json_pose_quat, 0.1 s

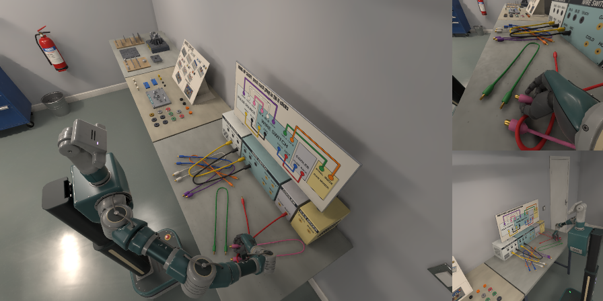R 460 -352 868, -48 27 -83, 44 90 4, 12, tips 15 28 124, 15 67 125, 7 44 74, -10 40 66, -21 39 60. Base. Camera 259 -613 1979, 31 57 -76, 88 -47 1
{"arm": {"position": [0.460, -0.352, 0.868], "rotation": [0.275, -0.213, -0.934, -0.082], "gripper": 0.012, "thumb": [0.015, 0.028, 0.124], "index": [0.015, 0.067, 0.125], "middle": [0.007, 0.044, 0.074], "ring": [-0.010, 0.040, 0.066], "little": [-0.021, 0.039, 0.060]}, "base": [0.000, 0.000, 0.000]}

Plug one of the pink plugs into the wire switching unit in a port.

{"arm": {"position": [0.459, -0.352, 0.865], "rotation": [0.275, -0.213, -0.934, -0.081], "gripper": 0.017, "thumb": [0.014, 0.024, 0.124], "index": [0.015, 0.069, 0.126], "middle": [0.006, 0.044, 0.074]}}
